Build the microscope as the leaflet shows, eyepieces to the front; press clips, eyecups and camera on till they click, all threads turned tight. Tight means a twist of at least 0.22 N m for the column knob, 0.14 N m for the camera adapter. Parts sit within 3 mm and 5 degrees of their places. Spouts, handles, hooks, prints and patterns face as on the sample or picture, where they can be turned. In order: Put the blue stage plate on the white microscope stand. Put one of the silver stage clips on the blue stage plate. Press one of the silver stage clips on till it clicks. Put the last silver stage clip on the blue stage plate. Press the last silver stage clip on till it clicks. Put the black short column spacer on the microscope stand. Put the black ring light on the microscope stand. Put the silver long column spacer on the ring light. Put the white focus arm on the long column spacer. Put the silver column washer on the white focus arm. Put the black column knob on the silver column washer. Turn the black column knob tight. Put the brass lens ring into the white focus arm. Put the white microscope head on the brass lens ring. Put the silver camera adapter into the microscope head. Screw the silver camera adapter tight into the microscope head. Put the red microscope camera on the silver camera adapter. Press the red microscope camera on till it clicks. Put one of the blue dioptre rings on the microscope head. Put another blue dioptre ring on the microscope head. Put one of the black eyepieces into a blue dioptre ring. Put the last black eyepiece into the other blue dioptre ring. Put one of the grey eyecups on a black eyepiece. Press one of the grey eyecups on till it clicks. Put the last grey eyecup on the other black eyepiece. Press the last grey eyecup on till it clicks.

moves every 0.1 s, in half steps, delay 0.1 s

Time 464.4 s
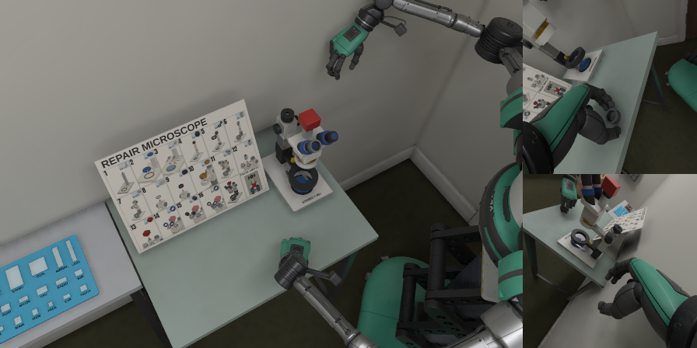C557 R561748501500600499417499444046t515516625i524577626m506577625r490540566l479539559e658712494 L527802373499600500477500403041t515481624i524425625m507425625r490459566l479461560e574740288

L500500500t500494500m500505500
Lt500495500i500505500m500505500
Lt500496500i500505500m500505500
Lt500496500i500505500m500505500
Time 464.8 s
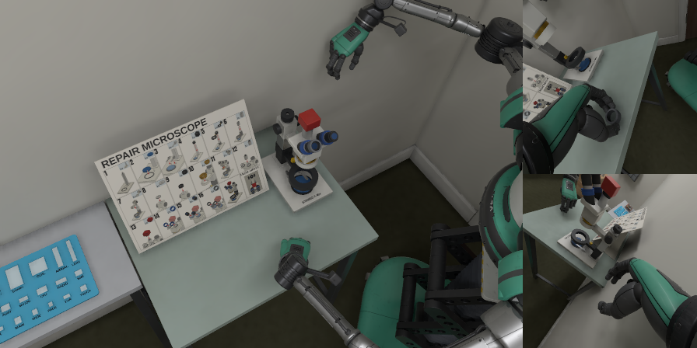C557 R561748501500600499417499444046t515516625i524577626m506577625r490540566l479539559e658712494 L527802373499600500477500403029t515475624i524431625m507431625r490459566l479461560e574740289

Lt500499500i500501500m500501500
Lt501494499i499501500m500502499r500500498l500500499
Li499501499r500500497l500500497
Lt501492498i499503499m500504498
Lt500493499i500504499m500504499r500500497
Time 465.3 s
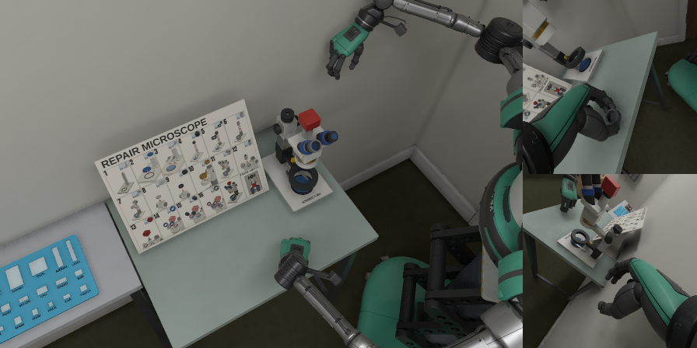C557 R561748501500600499417499444046t515516625i524577626m506577625r490540566l479539559e658712494 L527802373499600500477500403026t515474625i524432626m507433626r491459565l479461559e574740289

Lr499500497l501499498
hold
Rt500497500i500503500m500503500
R501500497498502501500t500496500m500504500 L500496500r500499499l500500499
